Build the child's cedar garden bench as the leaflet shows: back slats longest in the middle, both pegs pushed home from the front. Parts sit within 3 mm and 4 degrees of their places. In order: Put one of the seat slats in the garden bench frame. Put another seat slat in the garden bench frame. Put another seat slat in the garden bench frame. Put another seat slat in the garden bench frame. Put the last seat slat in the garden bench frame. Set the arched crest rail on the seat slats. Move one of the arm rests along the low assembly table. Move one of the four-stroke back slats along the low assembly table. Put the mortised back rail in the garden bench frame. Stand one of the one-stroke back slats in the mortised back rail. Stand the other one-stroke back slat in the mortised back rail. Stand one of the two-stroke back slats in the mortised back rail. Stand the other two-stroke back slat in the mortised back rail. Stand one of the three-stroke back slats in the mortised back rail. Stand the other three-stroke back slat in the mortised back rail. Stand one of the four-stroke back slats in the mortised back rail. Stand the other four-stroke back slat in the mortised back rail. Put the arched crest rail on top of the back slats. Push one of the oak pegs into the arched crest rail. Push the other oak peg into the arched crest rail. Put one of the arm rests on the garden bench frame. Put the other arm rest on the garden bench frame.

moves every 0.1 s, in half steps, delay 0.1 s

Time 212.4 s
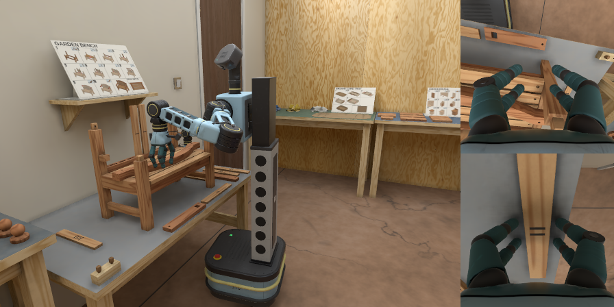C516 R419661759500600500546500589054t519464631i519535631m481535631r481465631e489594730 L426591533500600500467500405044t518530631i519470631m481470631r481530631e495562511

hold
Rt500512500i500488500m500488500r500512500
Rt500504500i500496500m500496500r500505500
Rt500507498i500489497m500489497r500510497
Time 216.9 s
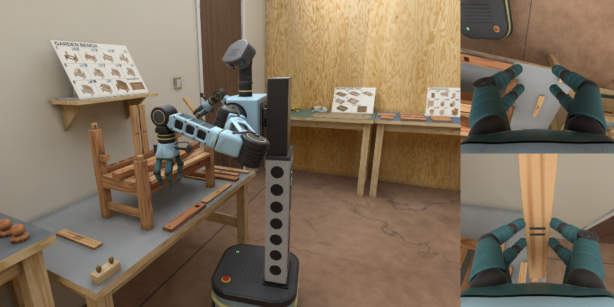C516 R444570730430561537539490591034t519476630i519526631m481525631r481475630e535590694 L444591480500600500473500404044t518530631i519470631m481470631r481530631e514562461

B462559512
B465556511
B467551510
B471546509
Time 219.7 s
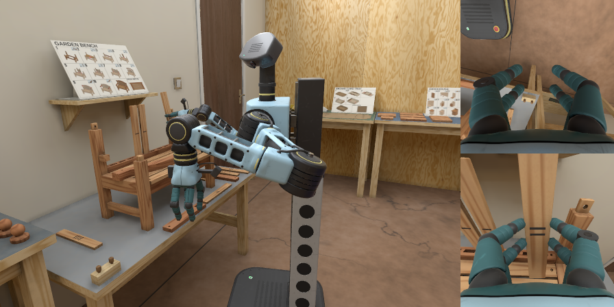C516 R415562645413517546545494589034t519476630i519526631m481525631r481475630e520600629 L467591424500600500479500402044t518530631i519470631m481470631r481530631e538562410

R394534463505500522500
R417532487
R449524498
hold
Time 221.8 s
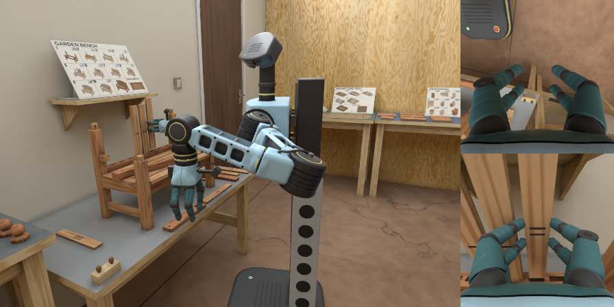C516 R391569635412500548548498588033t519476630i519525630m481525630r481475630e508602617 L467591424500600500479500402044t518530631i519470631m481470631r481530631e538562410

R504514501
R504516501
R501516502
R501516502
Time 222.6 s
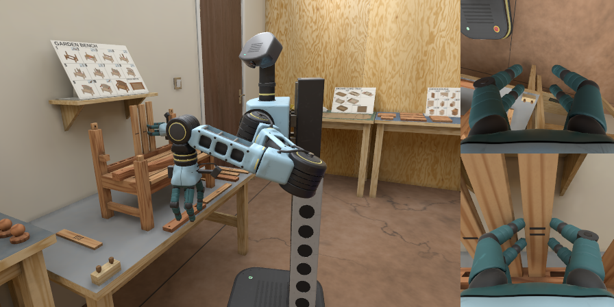C516 R391574635412501548548499588033t519476630i519525630m481525630r481475630e509604615 L467591424500600500479500402044t518530631i519470631m481470631r481530631e538562410

R504514501
R502514500e505502503
R502514500
R501514502
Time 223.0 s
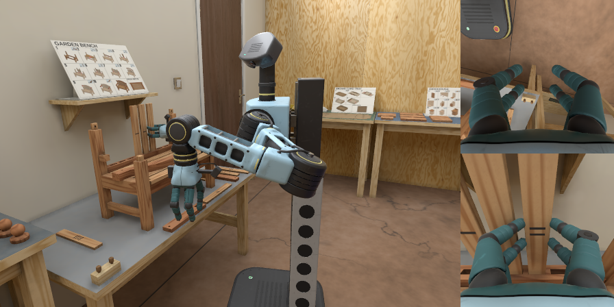C516 R391577635412501548548499588033t519476630i519525630m481525630r481475630e510605615 L467591424500600500479500402044t518530631i519470631m481470631r481530631e538562410

hold
hold
hold
hold
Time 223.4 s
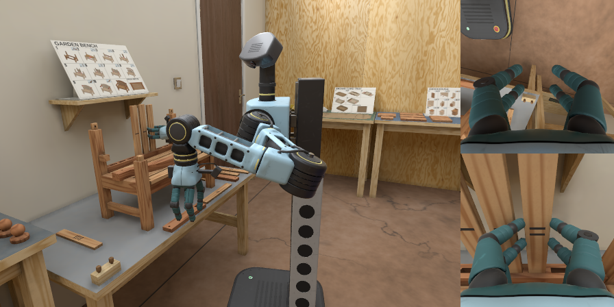C516 R391578635412501548548499588033t519476630i519525630m481525630r481475630e511605615 L467591424500600500479500402044t518530631i519470631m481470631r481530631e538562410

hold
hold
hold
hold
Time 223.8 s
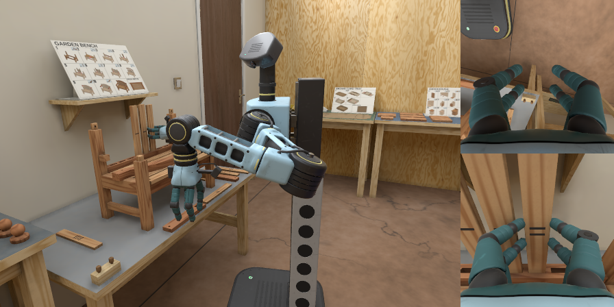C516 R391578635412501548548499588033t519476630i519525630m481525630r481475630e511605615 L467591424500600500479500402044t518530631i519470631m481470631r481530631e538562410

R501500502
hold
hold
hold
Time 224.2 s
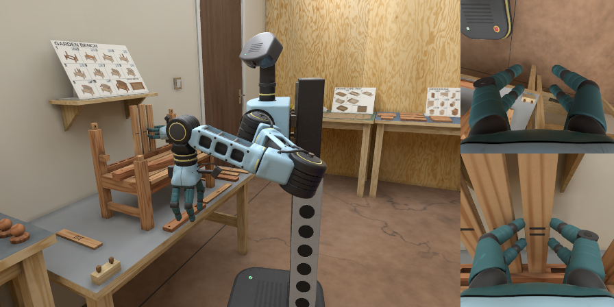C516 R391578635412501548548499588033t519476630i519525630m481525630r481475630e510605615 L467591424500600500479500402044t518530631i519470631m481470631r481530631e538562410

hold
hold
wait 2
Rt500517495i500471487m500471487r500527490
Rt500508498i500485495m500485495r500513496
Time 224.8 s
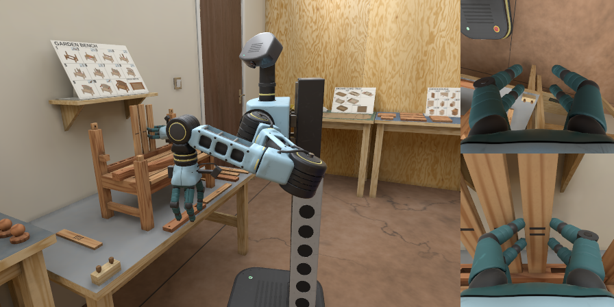C516 R391578635412501548548499588033t519476630i519525630m481525630r481475630e510605615 L467591424500600500479500402044t518530631i519470631m481470631r481530631e538562410

Rt500499500i500501500m500501500r500499500
Rt500498500i500503500m500503500r500498500
Rt500498500i500503500m500503500r500498500
hold
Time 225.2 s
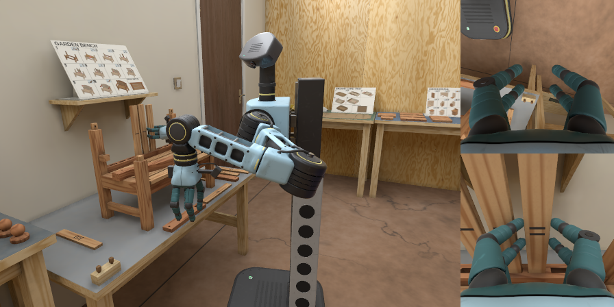C516 R391578635412501548548499588038t519473630i519527630m481527630r481473631e510605615 L467591424500600500479500402044t518530631i519470631m481470631r481530631e538562410

Rr500499500
R516498493
R537500484
R558500470500498500500
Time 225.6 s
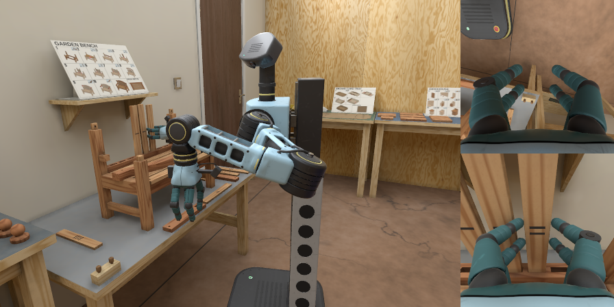C516 R392578635412501548548499588040t519472630i519529630m481528630r481472631e511605615 L467591424500600500479500402044t518530631i519470631m481470631r481530631e538562410

R575502458502496499500t500499500m500501500r500499500e559524501
R588504438507490489500e570518516
R598508414512480476500t500498501i500501501e575510532
R595514393517468463500m500501501e565496546
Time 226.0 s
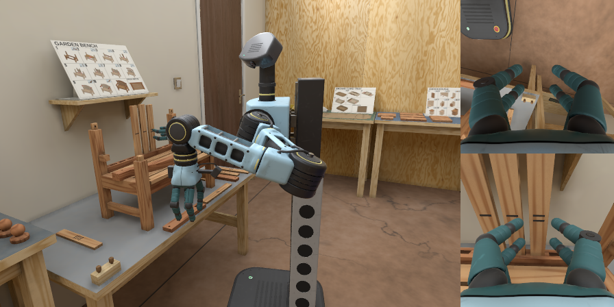C516 R403579627411503545545496589041t519472630i519529630m481529630r481471631e519608615 L467591424500600500479500402044t518530631i519470631m481470631r481530631e538562410

R585520380520460451500r500499501e545482556
R575526372521454443500e515476551
R568530366523454438500r500499500e486476536
R567534360522458433500e454482512
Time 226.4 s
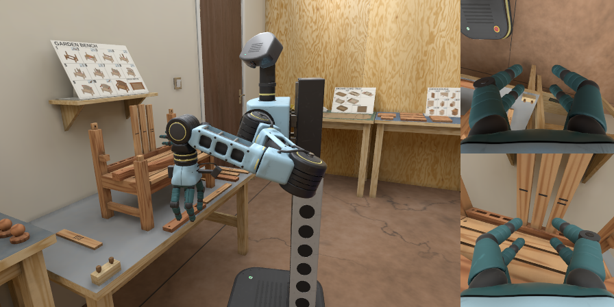C516 R415582609406521528524479595043t519470631i519530631m481530631r481470631e527607622 L467591424500600500479500402044t518530631i519470631m481470631r481530631e538562410

R567536351523462429500e428488483
R573546353523466429500e418494463
R582560361523468429500
R592580380524470434500
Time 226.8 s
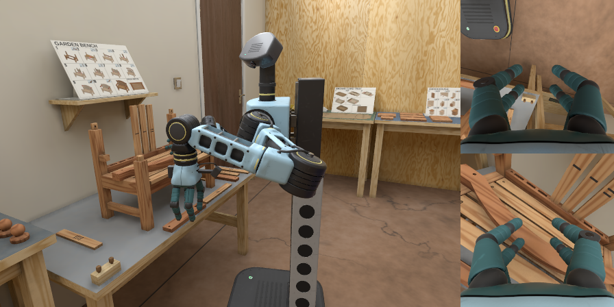C516 R424588589413547516498466594043t519470631i519530631m481530631r481470631e519605622 L467591424500600500479500402044t518530631i519470631m481470631r481530631e538562410

R601598402525474438500
R607614426523476446500
R613626446523478452500e539518493
R614634461520480457500e555516509
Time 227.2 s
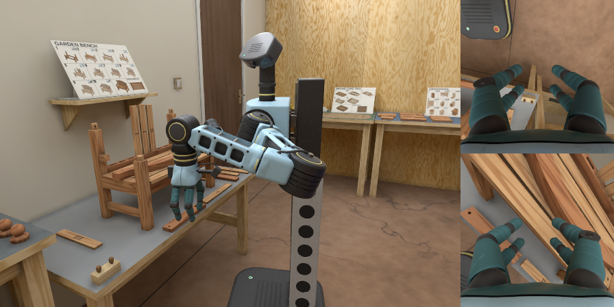C516 R440604571433573513471458586043t519470631i519530631m481530631r481470631e515607615 L467591424500600500479500402044t518530631i519470631m481470631r481530631e538562410

R615638473521482464500
R615642484520484466500
R615642492519484470500
R613642500517484469500
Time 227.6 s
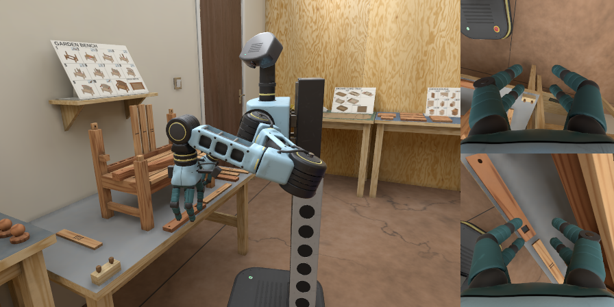C516 R458626567447583516454456577043t519470631i519530631m481530631r481470631e524609617 L467591424500600500479500402044t518530631i519470631m481470631r481530631e538562410

R613640508517482469500e568494532
R612638524516480467500e562484541
R609632542514478464500e556474552
R595608576509474459500e549454573
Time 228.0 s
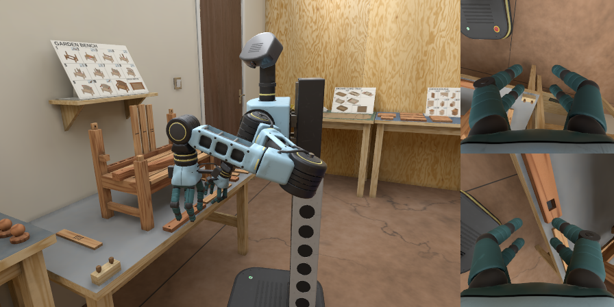C516 R475648568459589520440457568043t519470631i519530631m481530631r481470631e536609622 L467591424500600500479500402044t518530631i519470631m481470631r481530631e538562410

R573572611502472455500e539426597
R540522639496474456500e525400615
R506476651489476460500e512378618
R479444651485480468500e504366608
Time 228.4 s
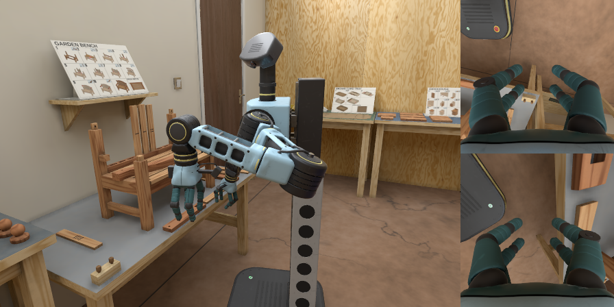C516 R486659584477596517423471557043t519470631i519530631m481530631r481470631e543599635 L467591424500600500479500402044t518530631i519470631m481470631r481530631e538562410

R464426648484482472500
R457426642484486474500
R454432637483486476500
R458456618484488480500
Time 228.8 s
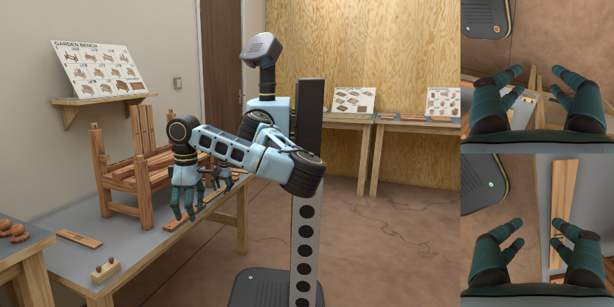C516 R482650607491599507415489551043t519470631i519530631m481530631r481470631e543579650 L467591424500600500479500402044t518530631i519470631m481470631r481530631e538562410

R466484593487492485500
R478504561492494492500
R488508534
hold
